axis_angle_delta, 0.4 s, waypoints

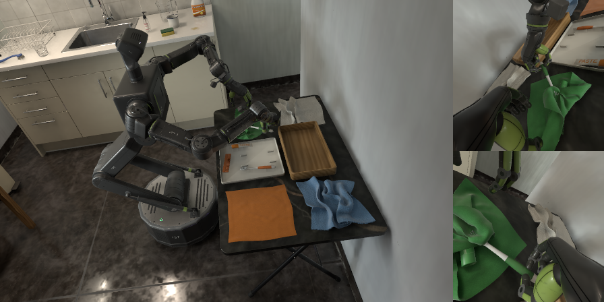R 609 -92 27, 0 0 -100, 50 86 0, 3, tips 19 31 109, 19 54 110, 6 45 62, -10 43 56, -22 42 51. L 482 56 93, -1 0 -100, -92 39 1, 56, tips 15 -12 124, 21 -83 125, 4 -83 125, -12 -83 121, -27 -85 109. Base. Camera 547 -1335 1029, -10 74 -66, 99 0 -15

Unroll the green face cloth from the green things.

right position: 0.0 0.0 0.0; rotation: -0.55 -0.30 0.78 0.1; gripper: 0.0; thumb: -0.1 0.7 -0.6; index: 0.1 -1.0 -0.5; middle: 0.0 0.0 0.0; ring: 0.0 0.0 0.0; little: 0.0 0.0 0.0
left position: 1.1 -4.7 -0.8; rotation: 0.02 -0.04 1.00 10.3; gripper: 5.6; thumb: 0.0 0.0 0.0; index: 0.0 0.0 0.0; middle: 0.0 0.0 0.0; ring: 0.0 0.0 0.0; little: 0.0 0.0 0.0
base: 0.0 0.0 0.0
